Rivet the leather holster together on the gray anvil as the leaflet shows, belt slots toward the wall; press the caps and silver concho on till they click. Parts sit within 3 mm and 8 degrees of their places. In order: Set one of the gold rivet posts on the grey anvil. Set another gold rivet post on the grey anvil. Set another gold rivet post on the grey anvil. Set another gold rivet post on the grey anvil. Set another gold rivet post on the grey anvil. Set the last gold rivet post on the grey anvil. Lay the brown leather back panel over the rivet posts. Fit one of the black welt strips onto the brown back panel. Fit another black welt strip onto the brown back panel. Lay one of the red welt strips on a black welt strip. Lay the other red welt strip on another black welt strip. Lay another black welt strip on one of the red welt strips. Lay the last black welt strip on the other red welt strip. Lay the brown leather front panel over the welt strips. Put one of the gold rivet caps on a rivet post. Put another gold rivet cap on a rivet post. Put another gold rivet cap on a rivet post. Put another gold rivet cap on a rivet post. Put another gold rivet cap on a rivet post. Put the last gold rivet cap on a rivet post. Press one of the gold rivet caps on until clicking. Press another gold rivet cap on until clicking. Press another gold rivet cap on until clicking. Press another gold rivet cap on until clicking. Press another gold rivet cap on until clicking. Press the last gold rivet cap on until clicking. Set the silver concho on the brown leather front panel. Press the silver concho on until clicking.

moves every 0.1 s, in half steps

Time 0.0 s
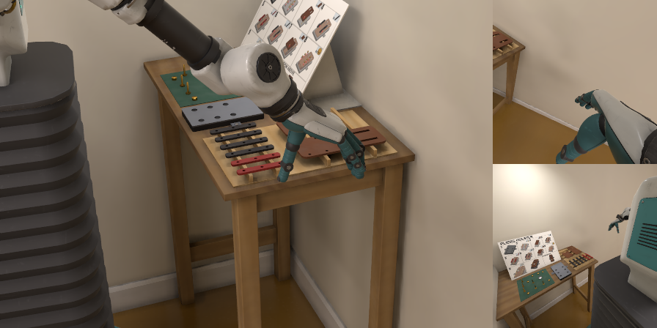C530 R522661527500600500598500520096t515488623i521606624m504606625r487607622l472604602e433565520

R494498503
hold
R492496501
R487496496498500500500
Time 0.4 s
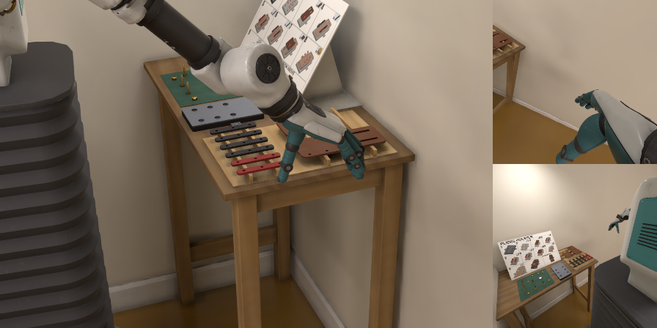C530 R522661527500600500598500520096t515488623i521606624m504606625r487607622l472604602e433565520

R480498489498502502500
R471500483
R466502480498502502500
R462504478499502504500
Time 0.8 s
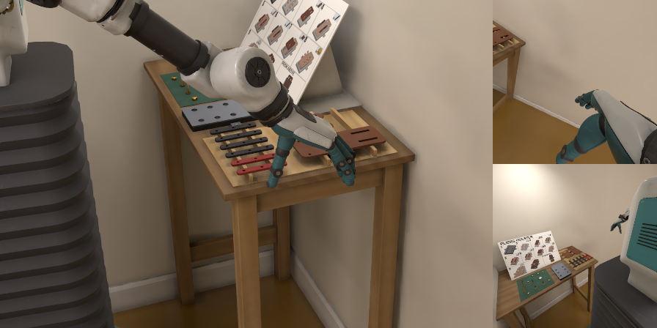C530 R517662523498600499598502518096t515488623i521606624m504606625r487607622l472604602e427567514

R458506481499502506500
R455506486499500506500
R452510490499498506500
R453512496499496506500
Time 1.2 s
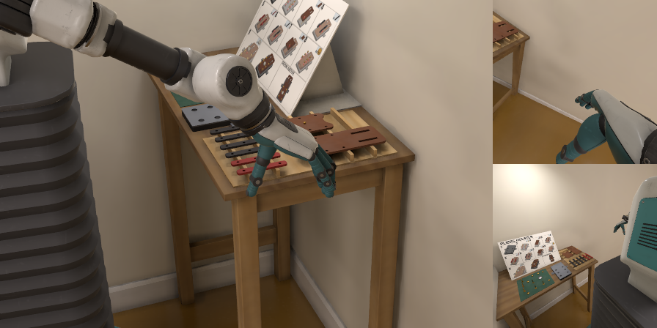C530 R508664520494600499598506519096t515488623i521606624m504606625r487607622l472604602e418574505

R452514506501494506500
R456514518501492506500
R462514527501490504500
R467512534502488502500
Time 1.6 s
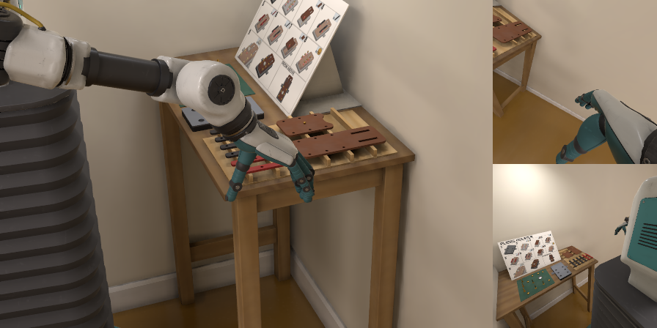C530 R500667523491600499597509524096t515488623i521606624m504606625r487607622l472604602e408589498

R471510544502486502500e465598488
R477506553502486502500e473594499
R483500556502484500500e483588509
R489496563504484497500
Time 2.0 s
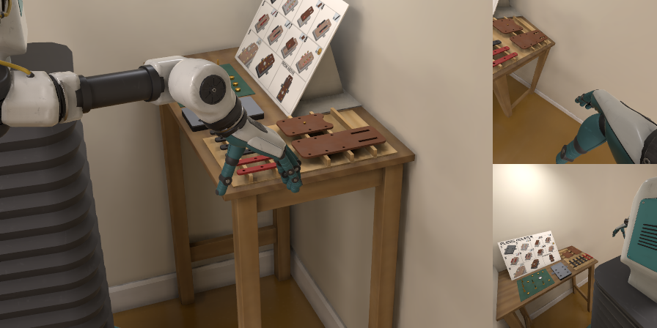C530 R496668533491600500594508534096t515488623i521606624m504606625r487607622l472604602e402608497

R493488564501484496500
R497486563501484494500
R498482559501486494500
R500480555501486494500
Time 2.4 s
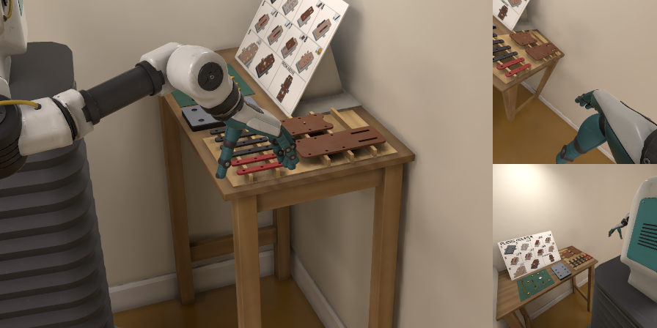C530 R496666545495600500590504544096t515488623i521606624m504606625r487607622l472604602e403626503

R501478553501488494500
R502480546501490494500
R503482538499490496500
R501484530499492496500
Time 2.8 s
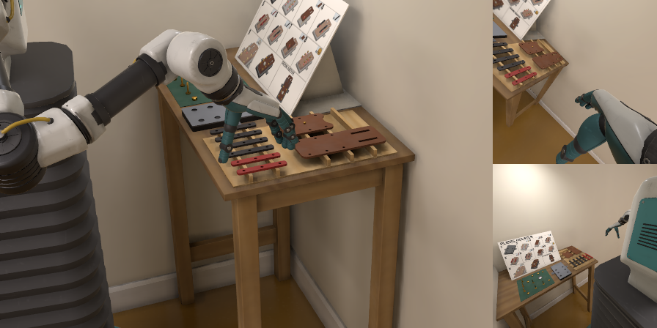C530 R496662553499600500586501550096t515488623i521606624m504606625r487607622l472604602e406636509

R502486522
R500490514500498498500
R499494508
hold
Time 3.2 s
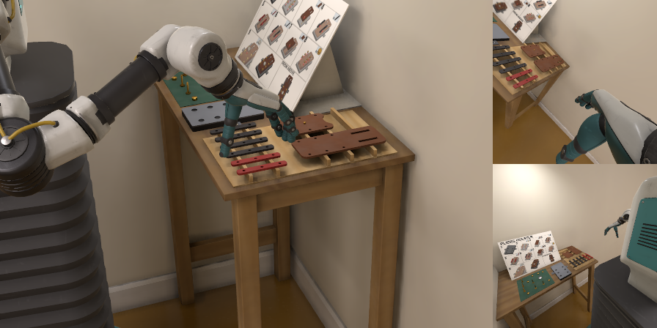C530 R496661555500600500586500552096t515488623i521606624m504606625r487607622l472604602e407640512

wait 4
R499496504
hold
R501496504
R501496504
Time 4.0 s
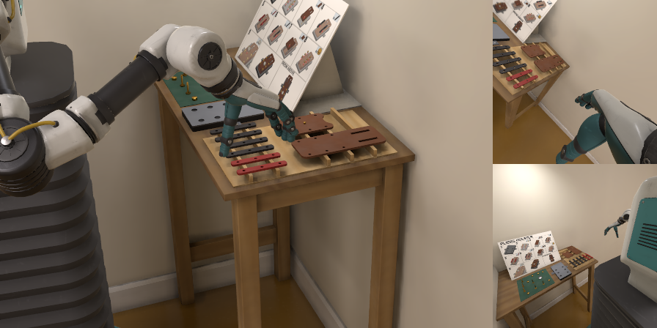C530 R496661555500600500586500552096t515488623i521606624m504606625r487607622l472604602e407640512

hold
hold
B500501503
B499504511
B498509523
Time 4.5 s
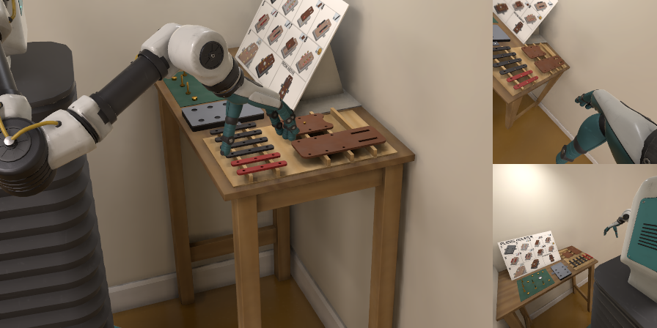C530 R497661557500600500585500553096t515488623i521606624m504606625r487607622l472604602e409640513

B496515535
B495519545
B494523555
B493525563
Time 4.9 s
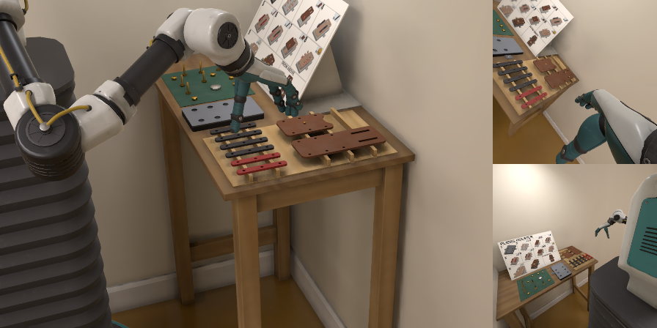C530 R500661582500600500577500563096t515488623i521606624m504606625r487607622l472604602e419640527

B492528570
B492529573
B491531577
B491531578
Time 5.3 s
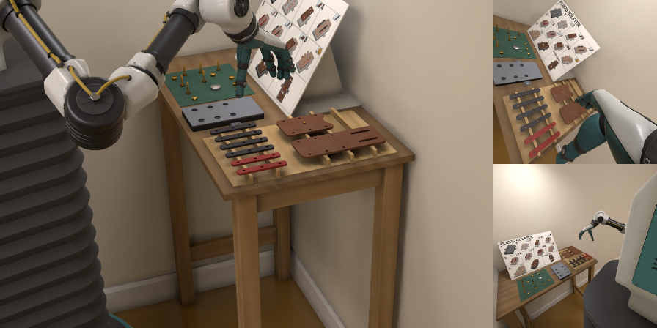C530 R500661623500600500561500579096t515488623i521606624m504606625r487607622l472604602e432640551

B491531576
B492529571
B492527566
B493523559
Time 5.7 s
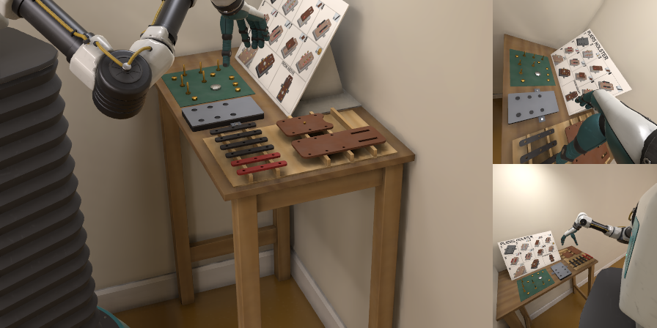C530 R489661663500600500543500590096t515488623i521606624m504606625r487607622l472604602e439640577

B495520550
B496516540
B497512529
B499507516
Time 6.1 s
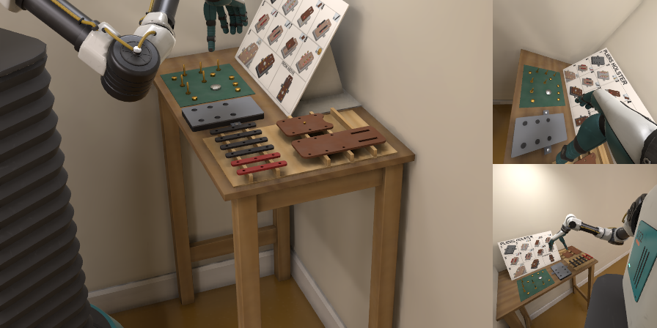C530 R479661684500600500531500595096t515488623i521606624m504606625r487607622l472604602e440640593

hold
hold
hold
hold
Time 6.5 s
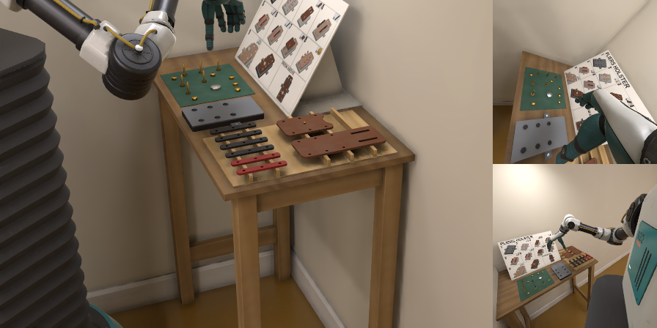C530 R479661686500600500530500595096t515488623i521606624m504606625r487607622l472604602e440640594

hold
hold
Ri499500500m500496500
Ri497500500m500476497r500484501l500495502
